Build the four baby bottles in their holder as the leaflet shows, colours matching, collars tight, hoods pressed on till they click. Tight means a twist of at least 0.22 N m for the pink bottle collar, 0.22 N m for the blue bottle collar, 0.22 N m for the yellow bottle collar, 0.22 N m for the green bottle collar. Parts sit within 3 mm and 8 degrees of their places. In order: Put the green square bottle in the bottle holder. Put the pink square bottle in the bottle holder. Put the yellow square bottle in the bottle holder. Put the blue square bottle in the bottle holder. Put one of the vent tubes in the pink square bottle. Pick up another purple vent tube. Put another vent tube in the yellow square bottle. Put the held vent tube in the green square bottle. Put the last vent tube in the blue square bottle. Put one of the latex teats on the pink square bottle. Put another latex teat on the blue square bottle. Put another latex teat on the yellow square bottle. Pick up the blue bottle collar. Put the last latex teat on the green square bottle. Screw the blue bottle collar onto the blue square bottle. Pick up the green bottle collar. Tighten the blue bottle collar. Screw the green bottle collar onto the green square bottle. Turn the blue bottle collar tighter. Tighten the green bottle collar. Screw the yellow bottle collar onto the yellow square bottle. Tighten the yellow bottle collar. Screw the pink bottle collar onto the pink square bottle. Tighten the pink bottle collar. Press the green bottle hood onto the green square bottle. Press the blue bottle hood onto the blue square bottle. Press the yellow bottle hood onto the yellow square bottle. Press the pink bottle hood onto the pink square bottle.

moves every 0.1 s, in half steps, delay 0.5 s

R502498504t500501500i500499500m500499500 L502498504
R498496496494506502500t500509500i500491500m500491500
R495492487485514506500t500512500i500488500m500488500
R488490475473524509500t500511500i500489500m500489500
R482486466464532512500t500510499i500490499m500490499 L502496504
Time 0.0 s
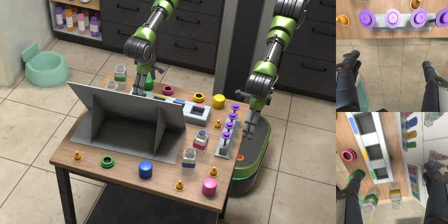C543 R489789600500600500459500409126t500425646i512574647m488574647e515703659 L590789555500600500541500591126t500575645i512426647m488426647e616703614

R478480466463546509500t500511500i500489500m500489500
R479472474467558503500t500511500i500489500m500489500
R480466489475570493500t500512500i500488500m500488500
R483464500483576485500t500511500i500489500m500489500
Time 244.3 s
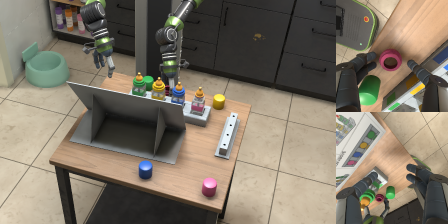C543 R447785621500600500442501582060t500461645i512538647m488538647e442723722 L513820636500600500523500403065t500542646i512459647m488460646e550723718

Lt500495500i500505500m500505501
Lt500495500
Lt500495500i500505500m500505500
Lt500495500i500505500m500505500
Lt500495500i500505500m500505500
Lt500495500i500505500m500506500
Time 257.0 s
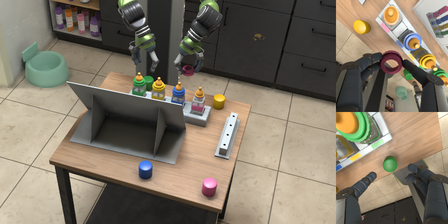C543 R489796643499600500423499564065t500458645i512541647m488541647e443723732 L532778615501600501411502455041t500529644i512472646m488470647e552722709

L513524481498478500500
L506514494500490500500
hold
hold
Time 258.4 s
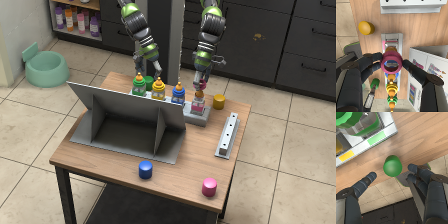C543 R491806643500600500422500563065t500458645i512541647m488541647e444723730 L542779596501600503459503409041t500529644i512472646m488470647e552720697

R500510502 L500512502
R500510502 L500512502
R500508502 L500512502
R500508502 L500512502
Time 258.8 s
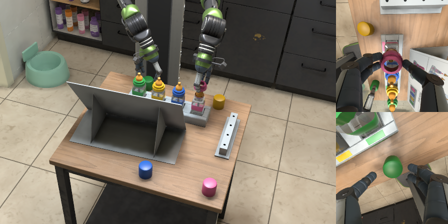C543 R491808643500600500422500563065t500458645i512541647m488541647e444723729 L543781596501600502459502409041t500529644i512472646m488470647e552720698

R500510502 L498512502
R500510502 L498512502
R500510502 L498514502
R498510502 L500514502
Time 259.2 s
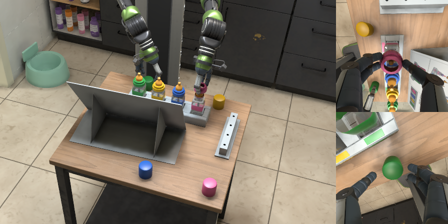C543 R491810643500600500422500563065t500458645i512541647m488541647e444723728 L544783596501600502459502409041t500529644i512472646m488470647e552720698

R498510502 L500512502
R498508502 L500512502
R500508502 L500512502
R500510502 L498512502
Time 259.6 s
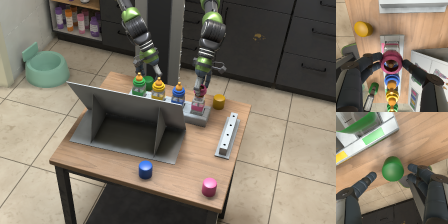C543 R491811643500600500422500563065t500458645i512541647m488541647e445723728 L544786596501600502459502409041t500529644i512472646m488470647e552720697

R500510502 L498512502
R500510502 L498512502
R500510502 L500514502
R500510502 L500512502
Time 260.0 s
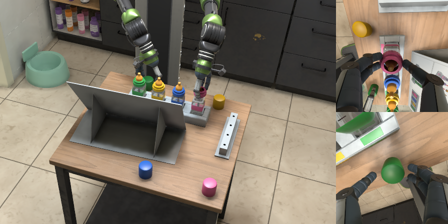C543 R491813643500600500422500563065t500458645i512541647m488541647e445723727 L544789596501600502459502409041t500529644i512472646m488470647e552720697

R500508502 L500512502
hold
hold
hold
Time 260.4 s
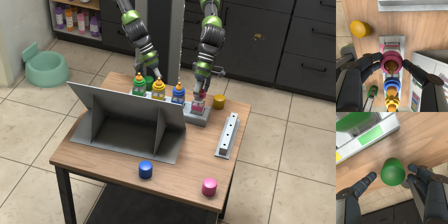C543 R491815643500600500422500563065t500458645i512541647m488541647e445723726 L544791596501600502459502409041t500529644i512472646m488470647e552720697

hold
Lt500477493i500519494m500522493
L500500504500512500500
L500502504500534500500
